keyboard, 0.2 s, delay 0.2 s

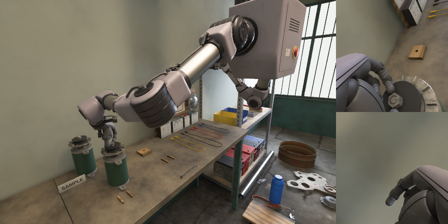R 196 73 1246, -68 64 34, -58 -76 28, 22, tips 15 21 124, 23 72 125, 5 44 74, -11 40 66, -27 37 60. L -285 344 680, 0 100 -3, 4 -3 -100, 13, tips 16 -26 108, 23 -66 109, 5 -44 74, -11 -40 65, -27 -38 59. Base. Camera 556, -2 29 96, 100 6 0

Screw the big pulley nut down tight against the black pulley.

L> r1 s1 i1 q18
